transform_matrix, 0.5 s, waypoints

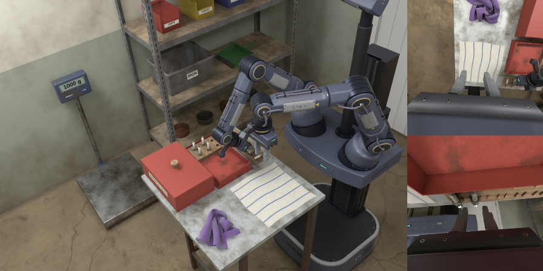R 342 -237 55, -71 0 -71, 0 -100 0, 30. L 513 38 309, 0 0 -100, 0 -100 0, 36. Base. Camera 1198 813 1301, -38 -66 -65, -82 57 -9
right matrix: 0.708 0.004 -0.706 0.342 0.004 -1.000 -0.002 -0.237 -0.706 -0.001 -0.708 0.055; gripper: 0.030
left matrix: 1.000 0.000 -0.004 0.513 0.000 -1.000 0.003 0.038 -0.004 -0.003 -1.000 0.309; gripper: 0.036
base: 0.000 0.000 0.000

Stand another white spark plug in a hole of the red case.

right matrix: 0.709 0.004 -0.705 0.343 0.004 -1.000 -0.002 -0.238 -0.705 -0.002 -0.709 0.024
left matrix: 1.000 0.000 -0.001 0.514 0.000 -1.000 0.001 0.037 -0.001 -0.001 -1.000 0.309
